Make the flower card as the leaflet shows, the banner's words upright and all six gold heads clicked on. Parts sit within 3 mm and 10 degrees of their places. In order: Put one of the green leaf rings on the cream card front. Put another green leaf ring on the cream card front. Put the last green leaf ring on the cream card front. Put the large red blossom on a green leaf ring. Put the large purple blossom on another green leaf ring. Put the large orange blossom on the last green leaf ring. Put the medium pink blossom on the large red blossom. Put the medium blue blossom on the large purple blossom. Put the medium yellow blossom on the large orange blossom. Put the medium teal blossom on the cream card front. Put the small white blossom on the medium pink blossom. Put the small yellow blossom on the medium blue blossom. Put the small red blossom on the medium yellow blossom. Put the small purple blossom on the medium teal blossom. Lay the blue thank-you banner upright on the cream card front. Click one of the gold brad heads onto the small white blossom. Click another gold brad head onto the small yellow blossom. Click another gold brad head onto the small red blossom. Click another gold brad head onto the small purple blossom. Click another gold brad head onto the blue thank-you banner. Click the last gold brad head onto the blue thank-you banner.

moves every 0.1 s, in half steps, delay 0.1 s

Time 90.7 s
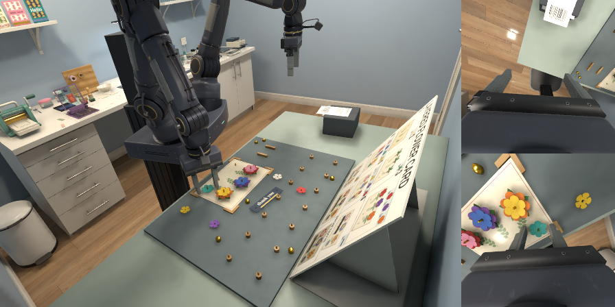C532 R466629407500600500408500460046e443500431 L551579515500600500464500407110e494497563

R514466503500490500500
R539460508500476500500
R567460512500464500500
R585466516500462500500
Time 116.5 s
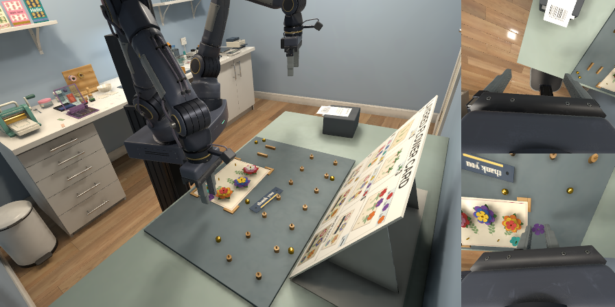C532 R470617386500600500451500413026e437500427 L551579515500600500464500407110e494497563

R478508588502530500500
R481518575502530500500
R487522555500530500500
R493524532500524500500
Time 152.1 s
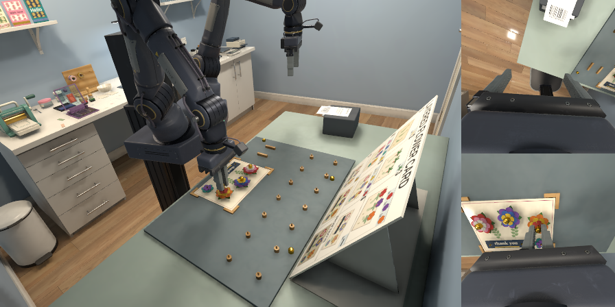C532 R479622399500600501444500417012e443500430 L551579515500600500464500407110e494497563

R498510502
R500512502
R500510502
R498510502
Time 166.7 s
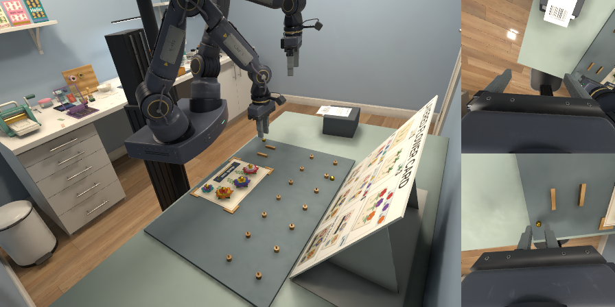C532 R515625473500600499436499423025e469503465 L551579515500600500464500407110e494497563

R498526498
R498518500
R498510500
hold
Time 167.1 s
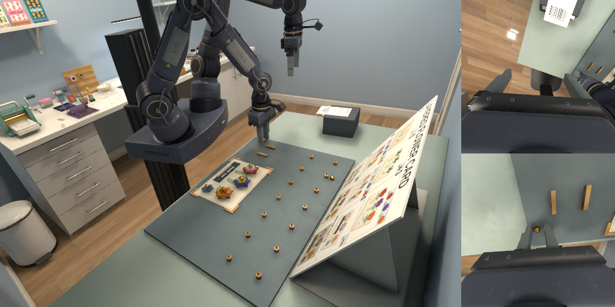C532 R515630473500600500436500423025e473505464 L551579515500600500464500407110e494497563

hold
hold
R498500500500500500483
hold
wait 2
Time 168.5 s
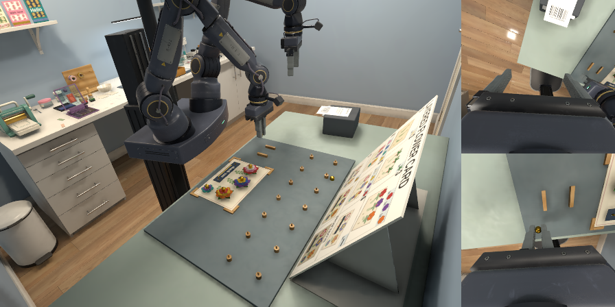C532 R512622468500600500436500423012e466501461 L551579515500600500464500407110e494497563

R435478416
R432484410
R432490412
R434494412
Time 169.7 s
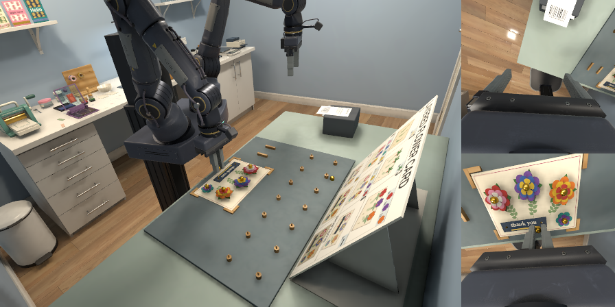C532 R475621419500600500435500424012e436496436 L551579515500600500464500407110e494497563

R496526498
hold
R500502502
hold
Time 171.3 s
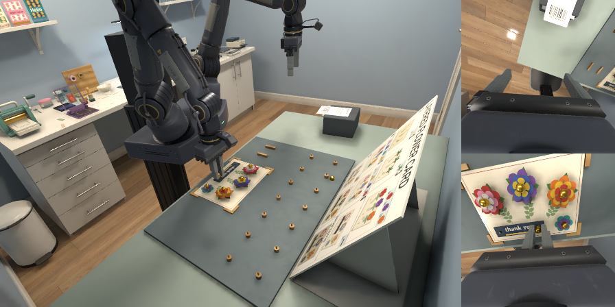C532 R474626418500600500435500424012e442498434 L551579515500600500464500407110e494497563

R498510502
R498510502
R498510502
R498512502
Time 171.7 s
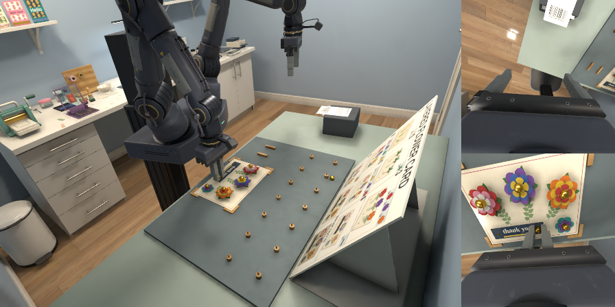C532 R474628418500600500435500424012e444499434 L551579515500600500464500407110e494497563

hold
R500508504
R500502504
R500498504
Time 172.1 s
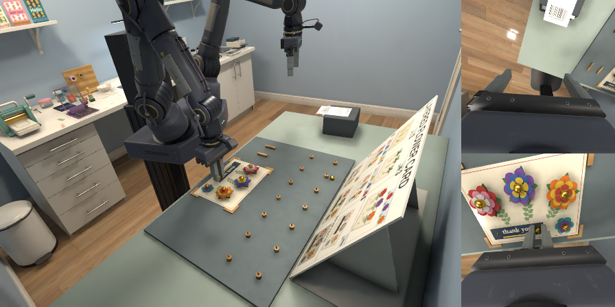C532 R474628418500600500435500424012e445499434 L551579515500600500464500407110e494497563

hold
hold
R498498502
R498498502500500500500
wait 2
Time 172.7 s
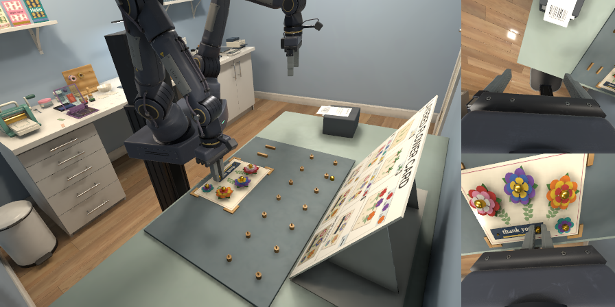C532 R474628418500600500435500424012e444499434 L551579515500600500464500407110e494497563

R500498502500500500513
hold
hold
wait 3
R498496500
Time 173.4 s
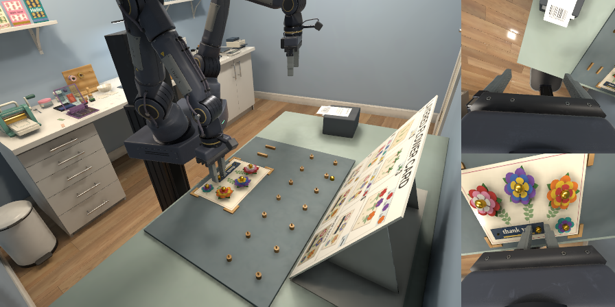C532 R474628418500600500435500424025e444499434 L551579515500600500464500407110e494497563

R498486502
R504474502
R528468498
R557468493
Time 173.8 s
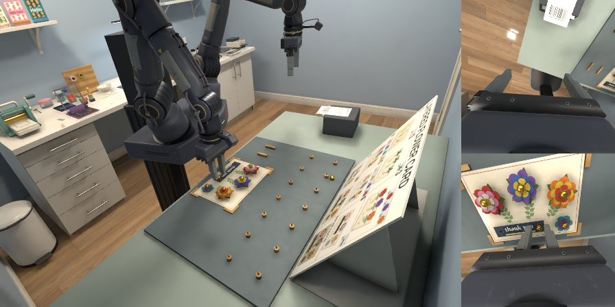C532 R475625418500600500435500424025e442498435 L551579515500600500464500407110e494497563

R579472491
R589478490
R595482488
R597486489
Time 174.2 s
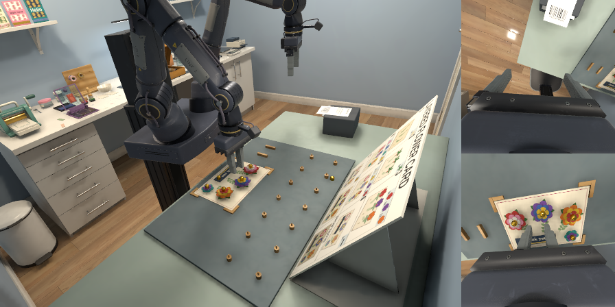C532 R492620416499600500435499424025e447499436 L551579515500600500464500407110e494497563

R597490489
R599492489
R597496489
R597498489
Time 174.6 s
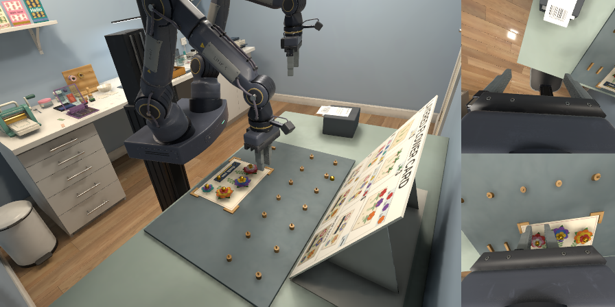C532 R513618413499600500435499424025e460504436 L551579515500600500464500407110e494497563

R597500489
R596500486
R598504487
R595508488500500498500
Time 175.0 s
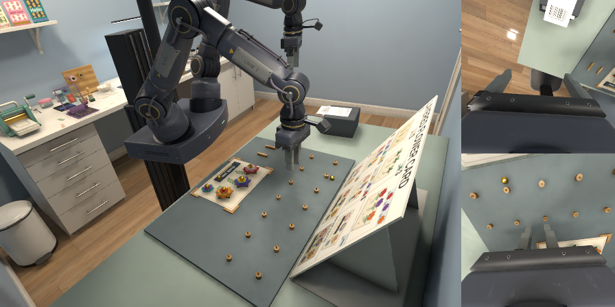C532 R533618410499600500435499424025e473513435 L551579515500600500464500407110e494497563

R597512489
R591514490
R573516492
R551514492
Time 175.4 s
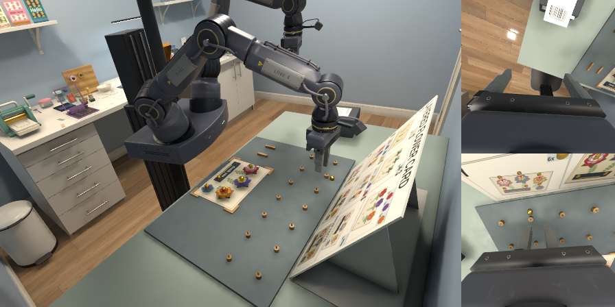C532 R553621408499600500435500424025e486527435 L551579515500600500464500407110e494497563

R531510495
R516508499
R506506501
hold
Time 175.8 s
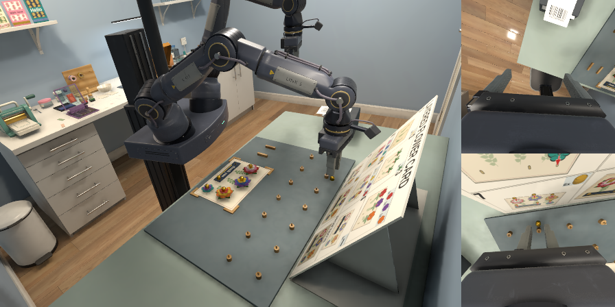C532 R559623407500600500435500424025e492535434 L551579515500600500464500407110e494497563

hold
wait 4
R498504500
R496510500
R496516500
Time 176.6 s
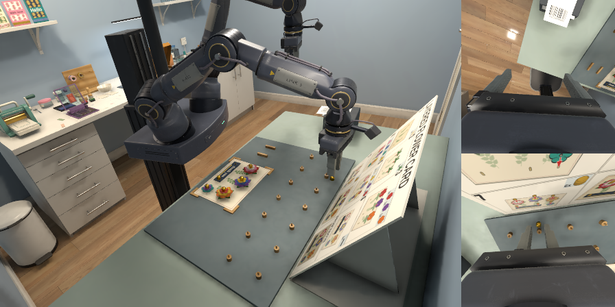C532 R559624407500600500435500424025e492536434 L551579515500600500464500407110e494497563

R498518502
R498520502
R498518502
R498514500
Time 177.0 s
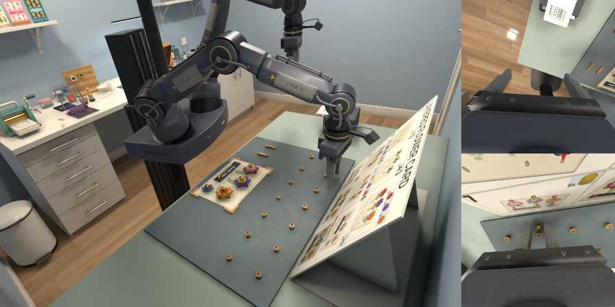C532 R559628407500600500435500424025e493537434 L551579515500600500464500407110e494497563

R498508500
hold
hold
hold
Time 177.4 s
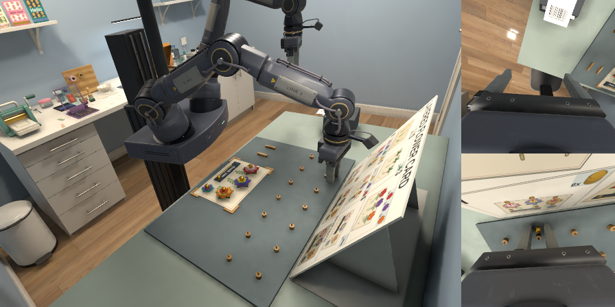C532 R559630406500600500435500424025e493538434 L551579515500600500464500407110e494497563

R500498502500500500483
hold
hold
hold
hold
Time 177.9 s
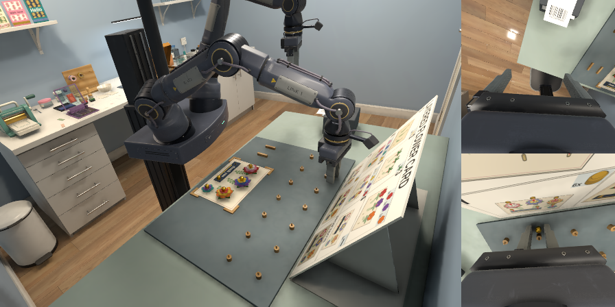C532 R559630407500600500435500424021e493539434 L551579515500600500464500407110e494497563

hold
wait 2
R498486500500500500496
R498466500
R483454507
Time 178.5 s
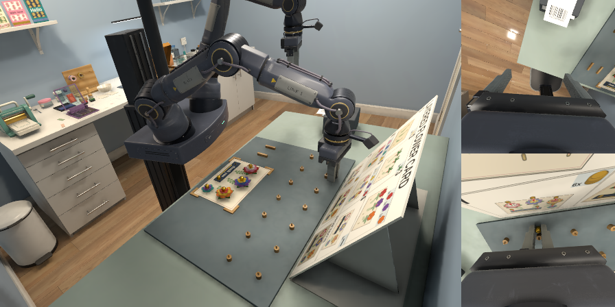C532 R559630407500600500435500424012e493538434 L551579515500600500464500407110e494497563

R458454518
R431462528
R413468534
R404478538
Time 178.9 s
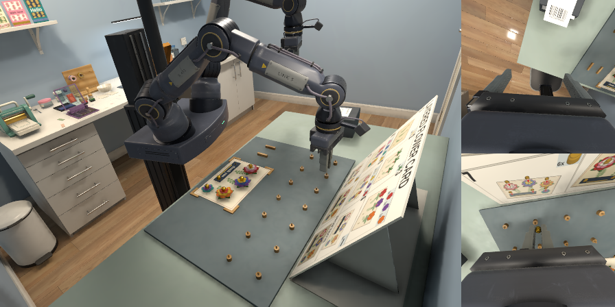C532 R552621410500600500435500424012e486527436 L551579515500600500464500407110e494497563

R400482539
R400488541
R398490541500502502500
R398494541
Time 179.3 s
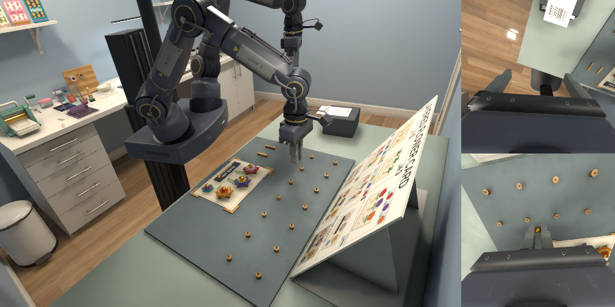C532 R532617418500600500435500424012e473511438 L551579515500600500464500407110e494497563

R402498541
R398500541
R400502541
R398508541
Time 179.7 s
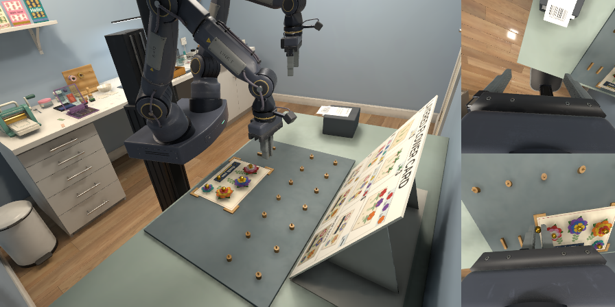C532 R512617426500600500435500424012e459502441 L551579515500600500464500407110e494497563

R402514539
R415516535
R437518527
R465522515500502500500
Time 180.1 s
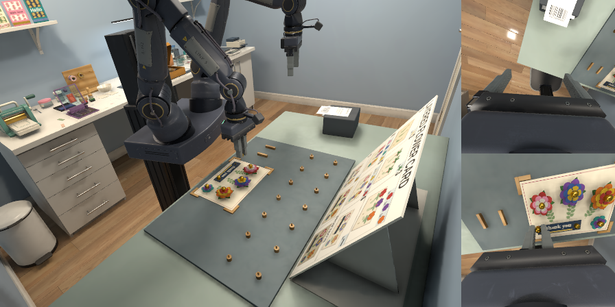C532 R492620435500600500435500424012e448497443 L551579515500600500464500407110e494497563

R485528507
R496524502
R498514500
hold
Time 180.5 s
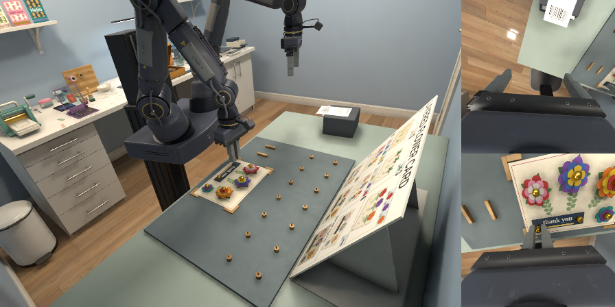C532 R487625436500600500434500425012e450497443 L551579515500600500464500407110e494497563

hold
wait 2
R498500500
R498504498
R496508498
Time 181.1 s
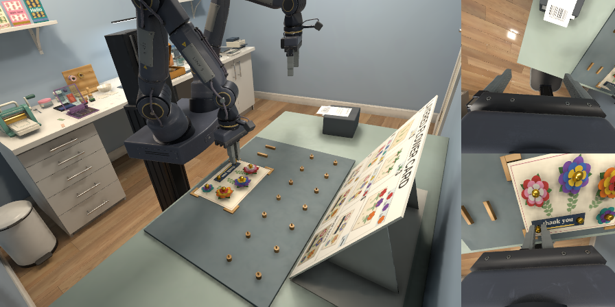C532 R487625436500600500434500425012e451498443 L551579515500600500464500407110e494497563

R498510498
R498512500
R500512500
R498512500
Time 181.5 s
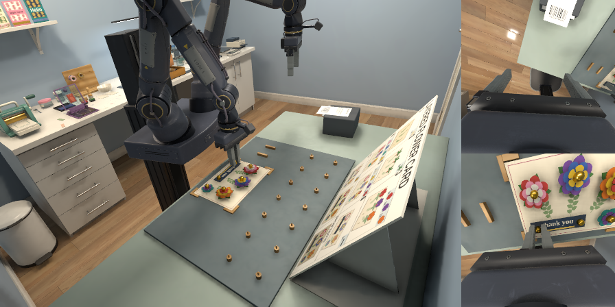C532 R487628436500600500434500425012e453499442 L551579515500600500464500407110e494497563

R498512500
hold
hold
R498506500
R498500502
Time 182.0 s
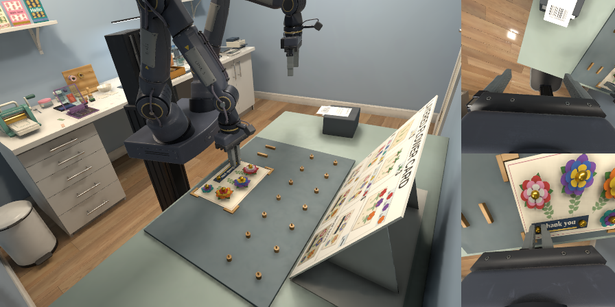C532 R487628436500600500434500425012e454499442 L551579515500600500464500407110e494497563

R496498502
hold
R498498500
hold
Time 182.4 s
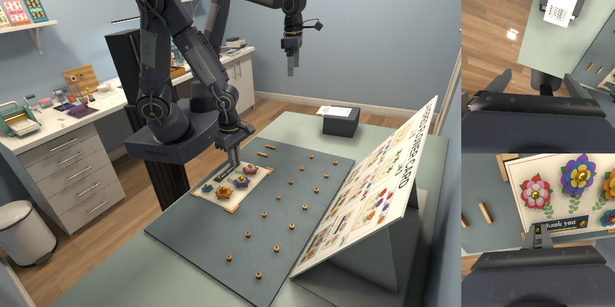C532 R487628436500600500434500425012e454499442 L551579515500600500464500407110e494497563

R498498500500500500530
hold
hold
hold
hold
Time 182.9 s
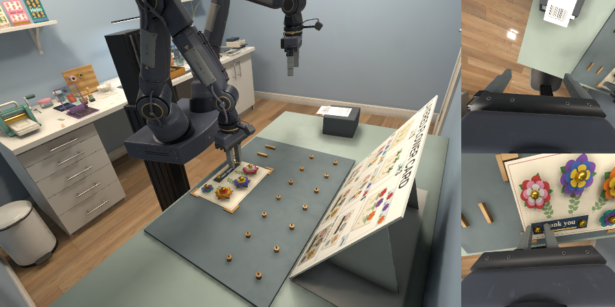C532 R487628436500600500434500425032e454499442 L551579515500600500464500407110e494497563

hold
hold
R498492502
R498480502
R498460500500498500500
